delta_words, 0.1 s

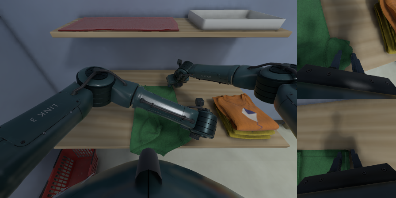R 149 453 580, -11 84 54, 98 -1 21, 28. L 200 452 270, 24 86 45, 90 -2 -44, 30. Base. Head 0 45. Camera 1259, 0 71 71, 100 0 0

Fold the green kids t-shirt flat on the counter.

R down 4 L down 3 B500500500
